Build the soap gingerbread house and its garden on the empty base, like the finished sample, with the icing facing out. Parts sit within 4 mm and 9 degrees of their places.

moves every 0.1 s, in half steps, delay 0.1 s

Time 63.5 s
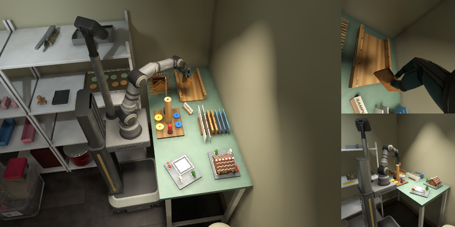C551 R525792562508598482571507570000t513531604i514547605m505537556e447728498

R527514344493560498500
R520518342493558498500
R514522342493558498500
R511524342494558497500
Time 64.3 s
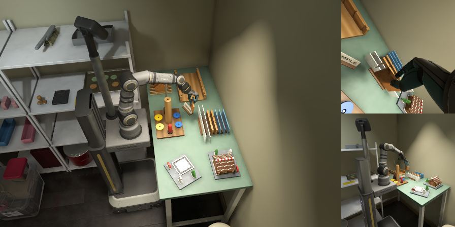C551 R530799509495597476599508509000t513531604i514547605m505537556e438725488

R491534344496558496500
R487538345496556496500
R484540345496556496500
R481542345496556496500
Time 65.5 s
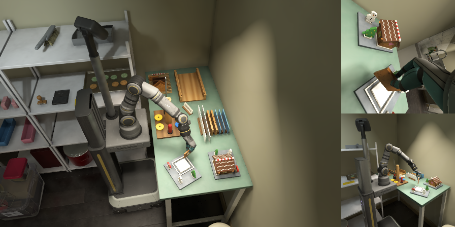C551 R520822434481597486563501422000t513531604i514547605m505537556e454729484

R486538415499524496500
R491532443
R497528467
R499518484
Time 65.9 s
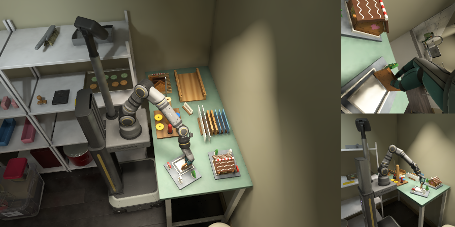C551 R517828420481597488552500414000t513531604i514547605m505537556e461733482

hold
hold
hold
R501500501
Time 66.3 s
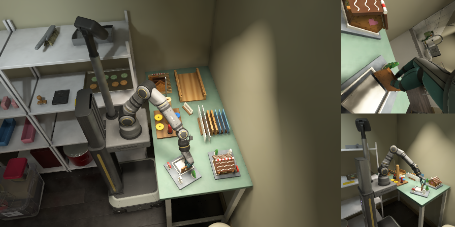C551 R517830419481597488552500415000t513531604i514547605m505537556e462734482

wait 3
R501500501
hold
hold
R499500501499502499500
R500502503497502497500
R498506504
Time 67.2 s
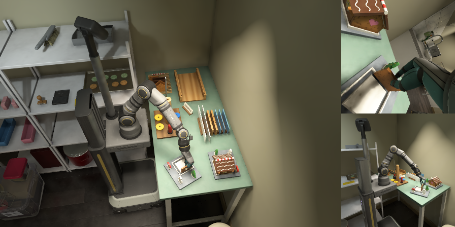C551 R517830419481597488552499414000t513531604i514547605m505537556e462734483

R500508503497500497500
R500512500
R500514500
R499514499
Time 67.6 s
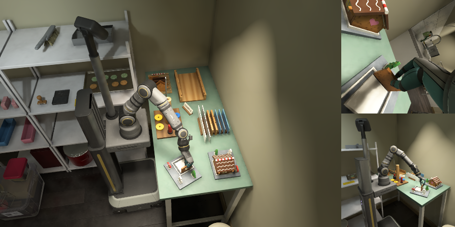C551 R517831420483598486551497414000t513531604i514547605m505537556e463734484

R500512500
R500510500
hold
hold
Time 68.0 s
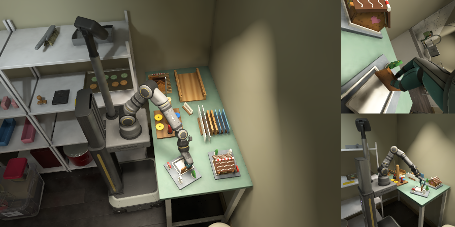C551 R517834419483598486551497414000t513531604i514547605m505537556e465735485

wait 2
Rt500503499i500497499
R501498499t501500500i500499500
Rt500499500i500501500
R501496499t500498500i500502500
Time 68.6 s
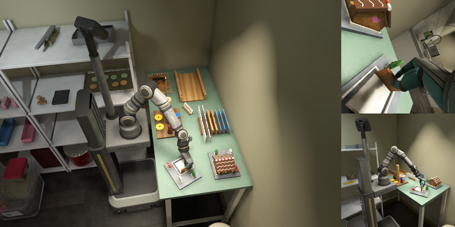C551 R517834419483598486551497414000t513530604i513548606m505537556e465736485

Rt500498500i500502500
R500494500t500497500i500503500
R500486500t500494500i500507500m500500502
R500472500t500499500i500502500
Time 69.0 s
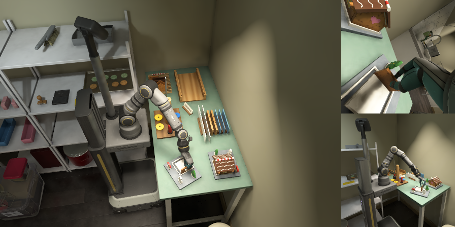C551 R517833419483598486551497414005t513526605i514552606m505537556e464735485

R500452500t499499500i499501500
R501430501t500501500m500500502
R504408513500496500500
R507394531500492503500m500500502
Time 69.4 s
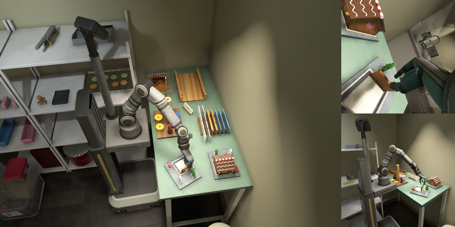C551 R517823420483598486552497414006t513526605i513553606m505537558e457731483

R513394567500480503500m500500502
R519404600501472504500m500500502
R523422627501464504500m500500502
R522436638503460506500m500500502
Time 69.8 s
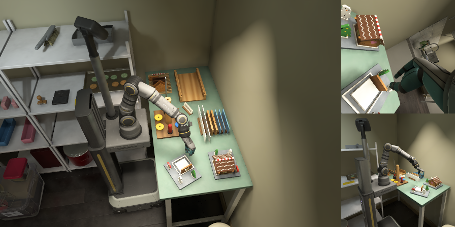C551 R520806434484597484563498422006t513526605i513553606m505536561e443726483

R520448645503456506500
R520456648504456504500
R517462651505454506500
R516466652505454506500
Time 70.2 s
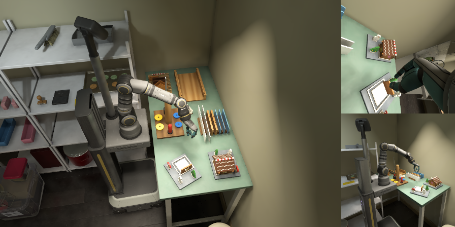C551 R523799455485597482579500438006t513526605i513553606m505536562e435724483

R515470653505452506500
R512474653508450506500
R509478653508450506500
R505480654510448505500
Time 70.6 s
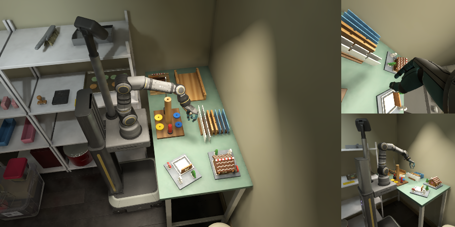C551 R525794481487597481593505463006t513526605i513553606m505536562e432724483

R500482656510448505500
R497484656511448506500
R493486654511446506500
R488488654511444506500
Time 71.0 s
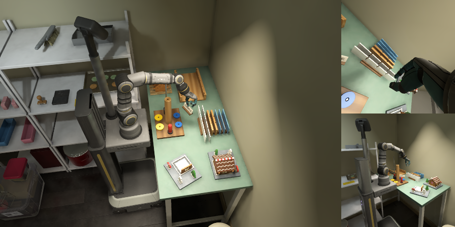C551 R526791507490598482599509492006t513526605i513553606m505536562e433724485

R481492652513442505500
R475494652513442505500
R469496652514442503500
R462498650514440503500
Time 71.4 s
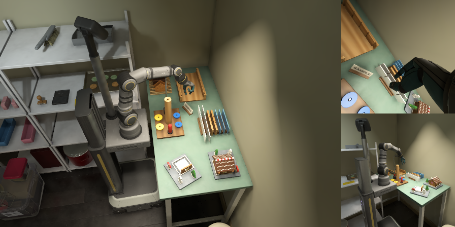C551 R522789537493599486595511530006t513526605i513553606m505536562e437725490

R455500648515440505500
R448504644513438505500
R443506641513438505500
R434510638514438503500
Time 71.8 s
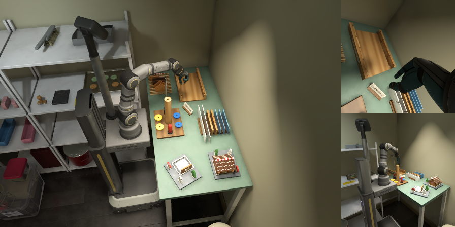C551 R515790559494599490581510558006t513526605i513553606m505536562e440726494

R427512633513438502500
R419516630513438502500
R412518626511438500500
R408522621510440502500
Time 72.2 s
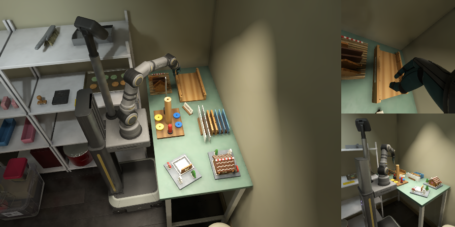C551 R501792585496600495550506586006t513526605i513553606m505536562e445729502

R401526614508440500500
R397532610508442500500
R393538605507444499500
R392544601507448499500
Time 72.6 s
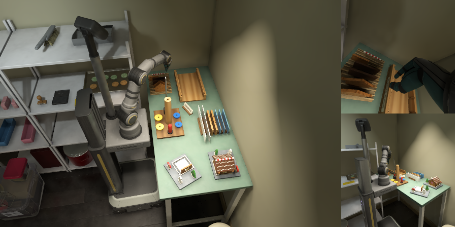C551 R484797604497600498519502598006t513526605i513553606m505536562e449733510

R391554594506450497500
R394564585503456497500
R407584573503466497500
R424602560503476497500
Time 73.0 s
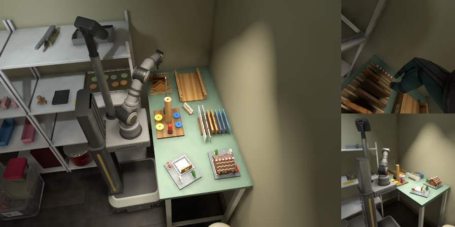C551 R468806618499600499495500600006t513526605i513553606m505536562e452738518

R454612535
R477608516
R494588503
R499562499
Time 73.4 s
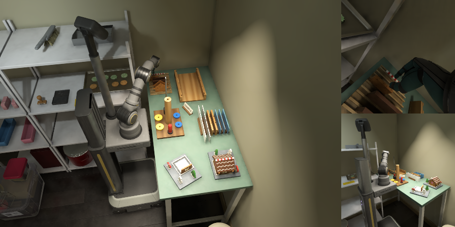C551 R460826625500600500487500599006t513526605i513553606m505536562e454748528

R501534499
hold
R503504497
hold
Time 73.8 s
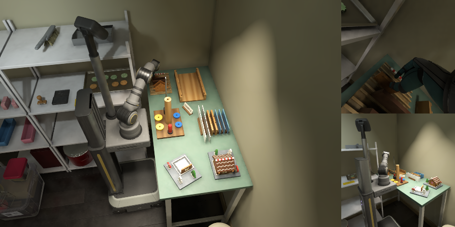C551 R460831625500600501487499599006t513526605i513553606m505536562e455750529

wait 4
R500496497
hold
hold
hold
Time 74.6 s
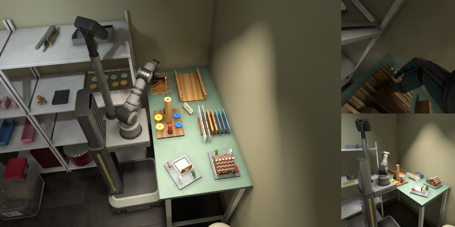C551 R460831624500600501487499599006t513526605i513553606m505536562e455749529

R500504497
R500512497
R500520497497500500500
R501524499t500503500i501496500
R501520499t500505500i501494500
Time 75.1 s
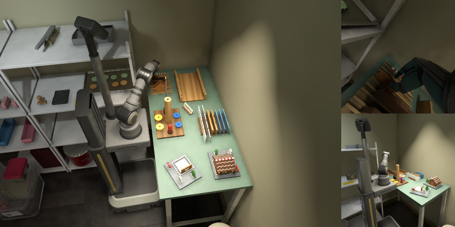C551 R460833624500600500487500599006t513526605i513553606m505536562e455751530

R501514499t500505500i501494500
Rt500505500i501494500
Rt500501500i500497500
Rt500504498i500494497m500500499
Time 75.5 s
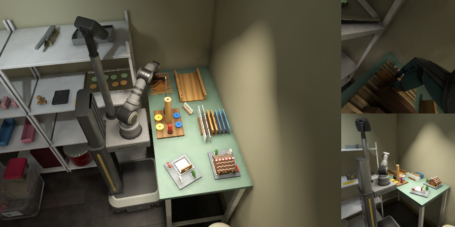C551 R460835624500600499487501599000t513530605i514548606m505536562e455751530

Rt501506498i501493497m500500497
Rt501509497i502492497
Rm500500497
R501494499i501492498m500500497
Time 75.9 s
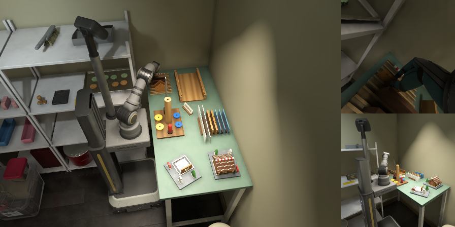C551 R460835624500600499487501599000t513530604i514547606m505536559e455751530

R500484497t500507498
R501466499
R503448497m500500498
R507426493
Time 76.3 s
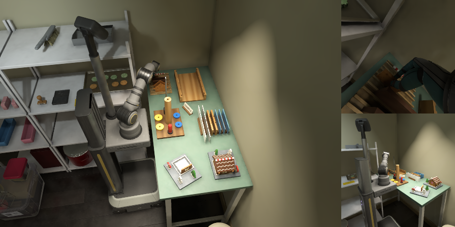C551 R460832624500600499487501599000t513530604i514546606m505536557e454750529

R515408489
R528390480500498503500e490460466
R544380468e496460457
R560378453497496503500
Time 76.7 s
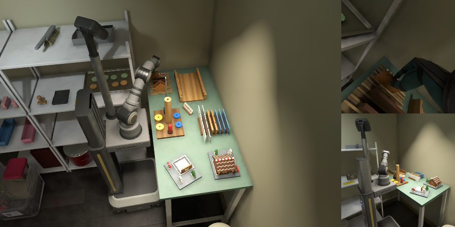C551 R462817622500600499486500599000t512530604i514546606m505537555e453743523

R576386438496496504500
R586398422494494505500
R594414413494494505500
R595428403494492505500
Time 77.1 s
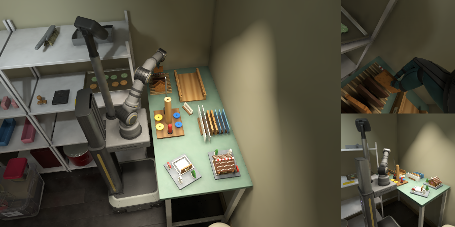C551 R475799612497600497484502599000t512530604i514546606m505537555e455738514

R597442396494492505500
R596454386497492506500
R593466380497492506500
R586476373497490506500
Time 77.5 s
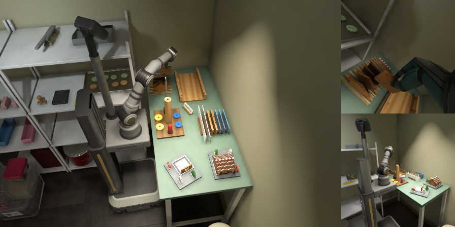C551 R490789594495600495479504598000t512530604i514546606m505537555e458735505

R581484370496490504500
R573492364496490504500t502508498m500501499
R566500359497490503500
R559506355498490504500
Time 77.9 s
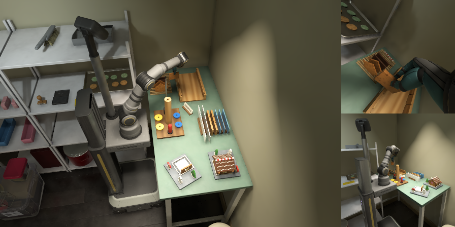C551 R504786573493599493474505596000t513530604i514546606m505537555e460734497

R552512353498490504500
R542516351499492501500
R533520351499492501500
R524526349499490501500
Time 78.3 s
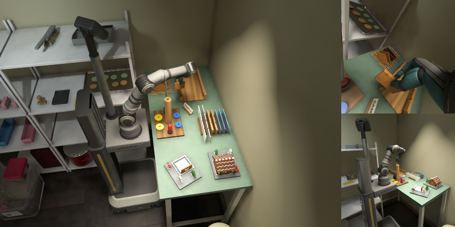C551 R512788548492599492469505595000t513530605i514547606m505538554e459732489

R518530349500490500500
R511534350500490500500
R505536350501492499500
R501538351503490500500
